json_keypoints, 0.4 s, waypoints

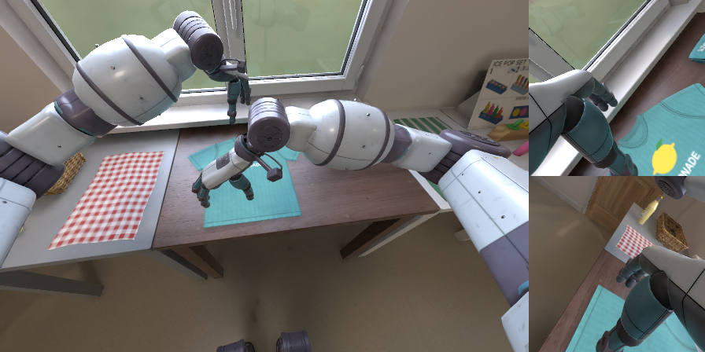R 502 57 125, 1 0 -100, 0 100 0, 104, tips 22 -4 153, 30 120 155, 6 121 154. L 812 -3 215, 0 0 -100, -90 44 0, 106, tips 22 5 154, 30 -120 155, 6 -123 154. Base. Head -8 52. Camera 228 -10 562, 61 -9 -79, -14 -99 0
{"right": {"points": [501.2, 56.6, 245.3, 501.8, -5.5, 125.4, 502.2, 118.6, 125.3], "thumb": [21.6, -4.0, 153.4], "index": [29.8, 119.5, 154.6], "middle": [5.9, 121.3, 154.4]}, "left": {"points": [812.7, -3.2, 334.6, 756.0, 25.3, 214.9, 868.9, -30.5, 214.4], "thumb": [21.9, 4.8, 153.8], "index": [29.7, -120.2, 155.0], "middle": [5.9, -122.8, 154.4]}, "base": [0.0, 0.0, 0.000], "head": [-0.140, 0.906]}

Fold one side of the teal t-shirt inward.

{"right": {"points": [500.8, 61.6, 233.6, 500.7, 4.5, 113.5, 502.4, 118.9, 113.6], "thumb": [21.6, 1.8, 153.2], "index": [29.7, 115.9, 154.9], "middle": [5.9, 114.2, 154.4]}, "left": {"points": [826.4, 16.6, 301.9, 783.1, 54.4, 181.9, 869.0, -22.0, 181.9], "thumb": [20.9, 0.7, 153.5], "index": [29.7, -113.9, 154.8], "middle": [5.9, -115.2, 154.4]}, "base": [-0.4, 0.0, -0.001], "head": [-0.141, 0.906]}
